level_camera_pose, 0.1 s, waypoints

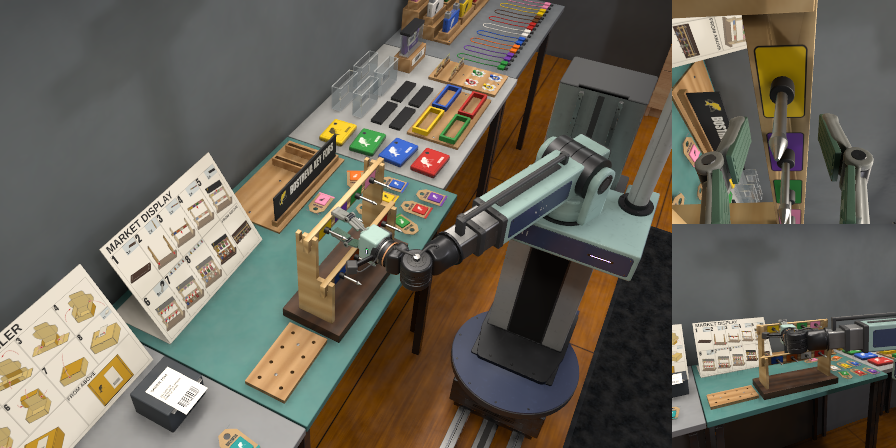R 10 1068 1143, -75 0 66, 0 -100 0, 54. Base. Camera 2148, 0 68 73, 100 0 0
R503767536425500566500400500054 B500500500

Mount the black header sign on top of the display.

R517763530426509566492400505054
